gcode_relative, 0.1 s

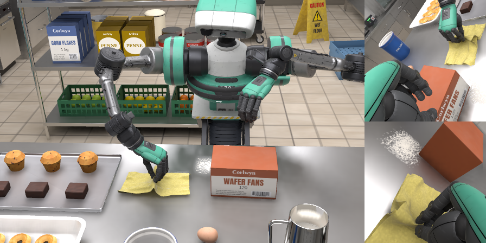R 555 -224 40, 0 -2 -100, -4 100 -2, 0, tips 15 37 125, 21 50 126, 4 50 125, -13 47 121, -28 49 109. L 448 67 200, 10 -10 -99, -73 67 -14, 20, tips 15 -29 124, 21 -64 125, 4 -65 126, -13 -64 122, -27 -67 109. Camera 1702 -12 872, -87 -9 -48, -8 100 -4

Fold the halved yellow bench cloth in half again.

T1 G91 G1 X0.1 Y0.1 Z5.5
